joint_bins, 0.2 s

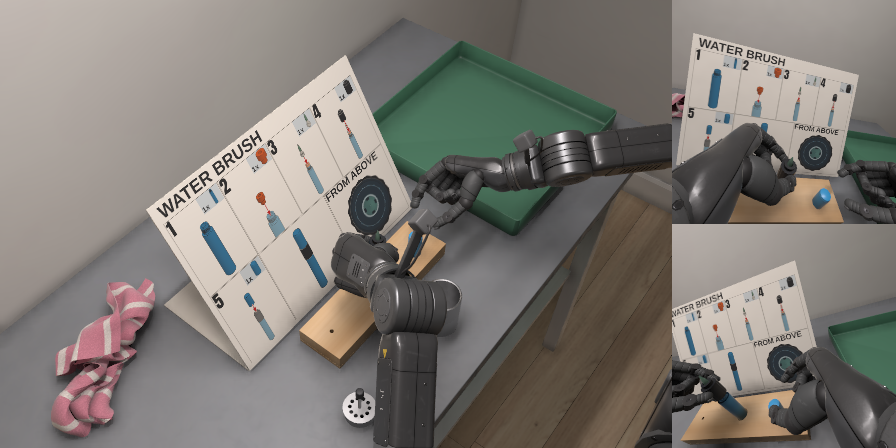R joints 24 63 -39 120 34 -31 98, 482 -192 108, 27 77 -57, 94 -33 0, 22, tips 15 21 124, 15 73 125, 6 43 74, -10 40 66, -21 39 59. L joints 38 14 -46 111 17 -67 86, 499 -68 139, 15 -75 -65, -98 -19 -1, 9, tips 15 -30 124, 15 -63 125, 7 -44 63, -10 -43 56, -22 -41 51. Torso joints 283. Camera 132 521 1008, 39 -52 -76, -82 -58 -2

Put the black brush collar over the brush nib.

128 128 128 128 128 128 128 59 128 128 128 128 128 128 128 128 128 128 128 128 128 128 128 127 128 128 127 127 130 128 0 128 128 128 128 128 128 128 128 128 128 128 128 128 128 128 128
